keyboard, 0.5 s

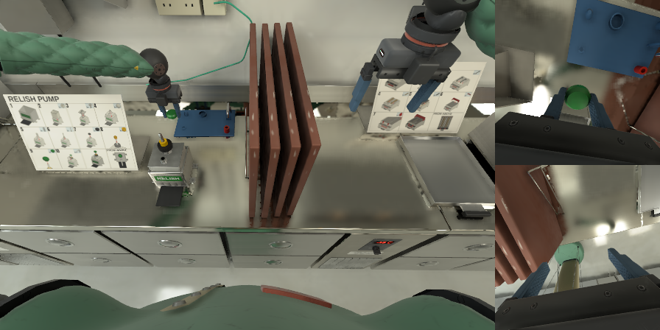R 279 301 364, 0 100 0, 100 0 -2, 110. L -296 595 664, 0 100 1, 100 0 -1, 42. Base. Camera 1645, 0 82 58, 100 0 0

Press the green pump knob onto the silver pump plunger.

L> a1 r76 s93 x10
